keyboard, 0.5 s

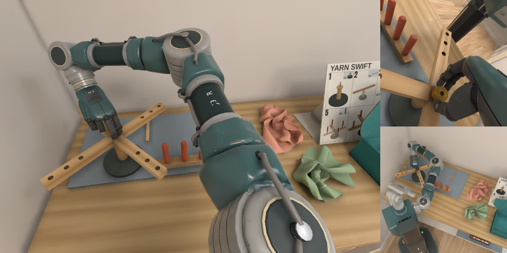R -232 395 403, -1 100 0, 63 0 -78, 22, tips 15 28 124, 23 64 125, 5 65 125, -10 40 58, -21 40 52. Base. Head -58 43. Camera 556, 0 69 73, 100 0 0

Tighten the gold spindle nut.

> r1 e59 x15 ring 0 2 -1 little -1 2 -1
